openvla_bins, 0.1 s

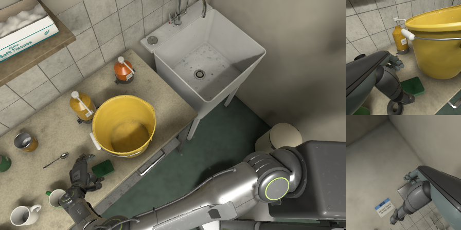R 491 -514 629, -100 -3 3, 3 -100 -1, 114, tips 18 -13 147, 25 124 148, 5 125 149, -15 125 145, -33 123 122. L -353 245 1131, 24 12 96, 49 84 -23, 93, tips 18 0 148, 25 -111 149, 5 -111 149, -15 -111 144, -33 -113 128. Camera 2111, 5 -38 -92

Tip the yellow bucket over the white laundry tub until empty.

128 128 128 128 128 128 255 128 128 128 128 128 128 128 128 128 128 128 128 128 128 128 129 130 138 128 128 126 200 128 130 128 128 125 128 128 126 128 128 128 128 128 126 128
